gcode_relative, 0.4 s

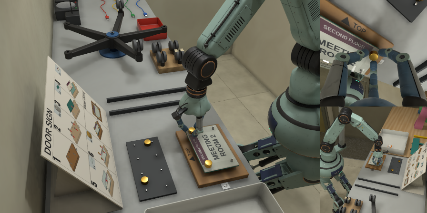R 347 264 60, 0 -1 -100, 46 -89 1, 27, tips 0 -22 146, 19 11 147, -19 11 146. Base. Camera 330 965 724, 14 -76 -64, -98 -18 1

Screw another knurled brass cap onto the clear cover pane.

G91 G1 X0.1 Y-0.3 Z0.0 A0.4 B-0.1 C50.1 S27.3
